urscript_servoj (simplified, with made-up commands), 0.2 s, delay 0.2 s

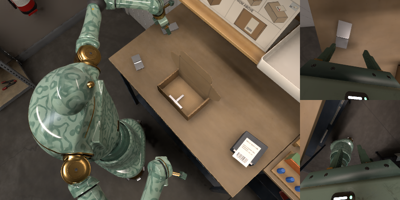R joints 76 56 -59 127 139 -136 119, 388 -243 150, -2 0 -100, 0 -100 0, 45. L joints 62 92 -65 96 107 -79 50, 422 578 80, 22 7 -97, 37 -93 1, 85. Torso joints 308. Base. Camera 457 -303 1225, -11 35 -93, 99 -1 -12
right: servoj([1.3226, 0.9794, -1.0313, 2.2211, 2.4326, -2.3822, 2.0760])
right: rq_move(151)
left: servoj([1.0841, 1.6038, -1.1294, 1.6715, 1.8669, -1.3788, 0.8668])
left: rq_move(58)
set_torso([0.308])
set_base([0.000, 0.000, 0.0000])

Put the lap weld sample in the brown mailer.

left: servoj([1.0761, 1.5159, -1.1211, 1.4439, 1.8664, -1.3446, 0.6794])
set_base([0.000, 0.000, 0.0002])
